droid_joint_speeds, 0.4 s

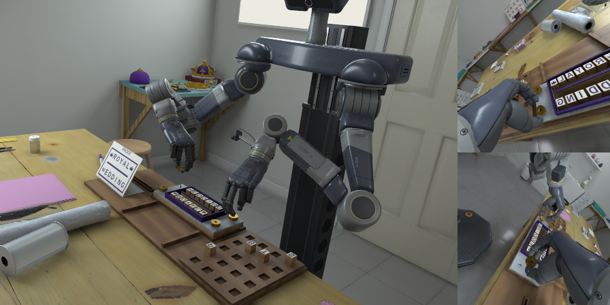R joints 53 52 -64 102 85 -96 -52, 404 -145 105, 0 0 -100, -3 100 0, 20, tips 15 29 124, 24 63 125, 6 64 125, -10 43 55, -22 42 50. L joints 39 39 -89 125 2 -108 69, 402 101 73, 6 1 -100, -98 -21 -6, 28, tips 15 -25 125, 23 -68 125, 6 -68 126, -10 -40 66, -21 -39 59. Torso joints 487. Base. Camera 1062 742 530, -66 -69 -32, -74 66 10

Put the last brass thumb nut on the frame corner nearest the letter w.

[0.11, -0.17, -0.20, -0.06, -0.17, 0.12, -0.20, 0.95, 0.000, 0.000, 0.000, 0.000, 0.000, 0.000, 0.000, 0.000, 0.000, 0.000, 0.000, 0.000, 0.000, 0.000, 0.000, 0.00, 0.00, 0.00, 0.00, 0.00, 0.00, 0.00, 0.71, 0.000, 0.000, 0.000, 0.000, 0.000, 0.000, 0.000, 0.000, 0.000, 0.000, 0.000, 0.000, 0.000, 0.000, 0.000, 0.000, 0.000, 0.000, 0.000]
